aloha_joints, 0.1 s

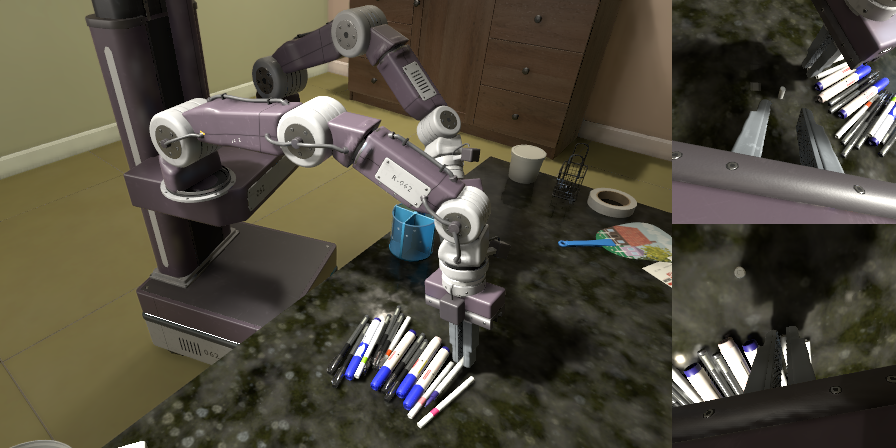R joints 10 70 43 -3 56 104, 624 -294 27, 17 -7 -98, 91 -37 19, 8. L joints -21 54 79 79 29 74, 586 -143 107, 37 -64 -67, -87 -50 0, 30. Torso joints 264. Camera 601 -834 633, -29 77 -57, 93 36 0
[-0.362, 0.944, 1.383, 1.383, 0.501, 1.285, 0.27, 0.169, 1.230, 0.752, -0.049, 0.974, 1.811, 0.07, 0.264]

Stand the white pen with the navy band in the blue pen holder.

[-0.402, 1.084, 1.182, 1.293, 0.484, 1.420, 0.27, 0.175, 1.152, 0.837, -0.027, 0.964, 1.708, 0.06, 0.264]
